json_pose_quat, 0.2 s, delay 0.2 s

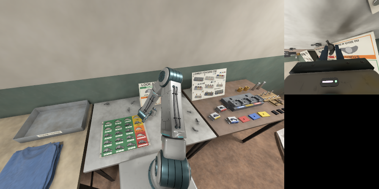R 552 -114 51, 56 -58 -58, 72 70 -1, 23. Base. Camera 4 130 788, 71 -18 -68, -24 -97 0
{"arm": {"position": [0.552, -0.114, 0.051], "rotation": [0.420, 0.345, 0.820, -0.180], "gripper": 0.023}, "base": [0.000, 0.000, 0.000]}

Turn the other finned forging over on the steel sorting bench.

{"arm": {"position": [0.534, -0.096, 0.029], "rotation": [0.390, 0.354, 0.834, -0.164], "gripper": 0.018}}
